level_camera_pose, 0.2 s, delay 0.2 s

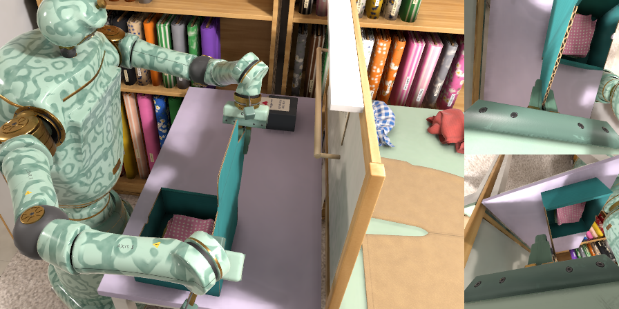R -24 697 467, 11 82 56, -98 0 21, 0. L 31 714 830, -6 96 -26, -98 -1 21, 3. Base. Camera 944, 0 66 75, 100 0 0
R494674367511582556402500521000 L508678457494596474402499521003 B500500500

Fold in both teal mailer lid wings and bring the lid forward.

R493674367511582556402500520000 L507679457495596474401499515004
